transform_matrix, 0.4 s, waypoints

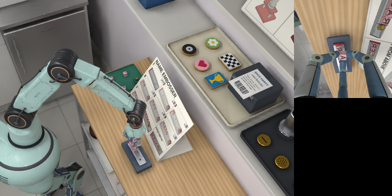R 201 -450 90, 1 1 -100, 41 -91 0, 18, tips 0 -19 147, 16 9 146, -13 7 146. Base. Camera -484 -876 1544, 51 29 -81, 54 -84 5
matrix: 0.912 0.409 0.009 0.201 0.409 -0.912 0.008 -0.450 0.011 -0.004 -1.000 0.090; gripper: 0.018; thumb: 0.000 -0.019 0.147; index: 0.016 0.009 0.146; middle: -0.013 0.007 0.146
base: 0.000 0.000 0.000

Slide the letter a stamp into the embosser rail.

matrix: 0.850 0.528 0.002 0.146 0.528 -0.850 0.001 -0.533 0.002 0.001 -1.000 0.074; gripper: 0.003; thumb: 0.000 -0.016 0.146; index: 0.013 0.006 0.145; middle: -0.011 0.006 0.145
